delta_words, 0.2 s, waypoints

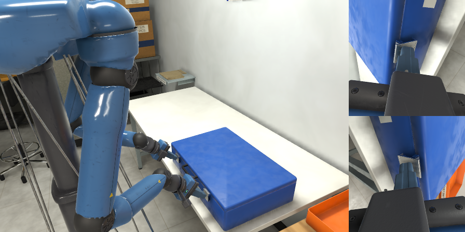R 63 734 761, 68 67 29, 62 -74 26, 0. L -53 734 1037, 68 67 29, -62 74 -26, 0. Base. Camera 850, -3 43 90, 100 7 0

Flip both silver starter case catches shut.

R right 3 up 1 away 1 L right 3 up 1 away 1 tipaway 0 B500500500
